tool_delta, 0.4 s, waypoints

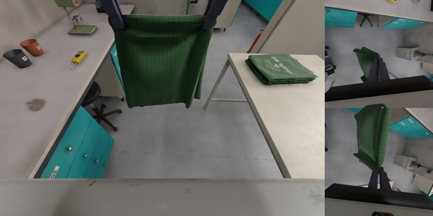R 116 115 354, 0 88 47, 0 -47 88, 7. L -111 114 354, 0 88 48, 0 -48 88, 7. Base. Head 0 55. Camera 1344, 0 82 58, 100 0 0

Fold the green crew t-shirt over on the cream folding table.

R500501501500500500499 L500501501500500500499 B599500501
